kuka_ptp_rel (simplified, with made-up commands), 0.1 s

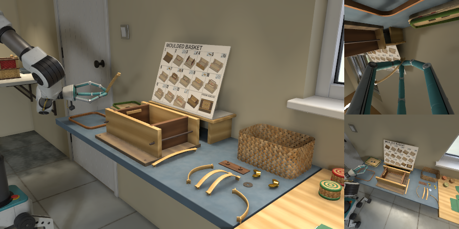R joints 31 52 -95 109 -46 -110 71, 491 -361 157, 79 -61 -1, 49 62 61, 0, tips 0 -9 199, 4 3 199, -5 3 199. Torso joints 450. Base. Camera -357 -1635 483, 69 66 -28, 69 -72 0

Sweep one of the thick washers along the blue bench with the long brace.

PTP_REL {A1 -2.48, A2 0.62, A3 2.49, A4 1.27, A5 0.02, A6 -1.16, A7 -5.84}
GRIP(4.9)
